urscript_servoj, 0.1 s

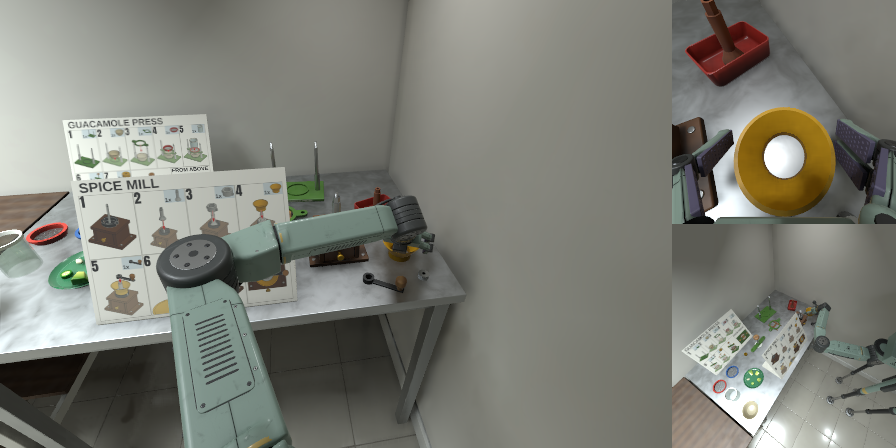R joints -29 93 91 106 123 65 -61, 824 -260 33, 60 -26 -75, -40 -92 0, 116. Torso joints 617. Base. Head -7 37. Camera 243 -11 542, 80 -10 -60, -12 -99 0
servoj([-0.5125, 1.6169, 1.5967, 1.8446, 2.1470, 1.1294, -1.0714])
rq_move(9)
set_torso([0.617])
set_base([0.000, 0.000, 0.0000])
set_head([-0.1225, 0.6379])

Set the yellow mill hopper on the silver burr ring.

rq_move(86)
set_base([0.000, 0.000, 0.0001])
